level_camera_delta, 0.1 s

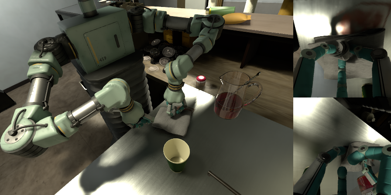R -105 527 401, 17 97 17, 67 -24 70, 10, tips 0 0 147, 17 10 109, -17 10 108. L 46 577 498, -10 99 -5, 99 10 -4, 26, tips 0 24 145, 20 -11 146, -14 -9 145. Camera 1519, -10 68 73, 99 15 0

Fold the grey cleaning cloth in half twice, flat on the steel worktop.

R500500500500500500499t500500500i500500500m500500500 L500500500500500500501t500500500i500500500m500500500
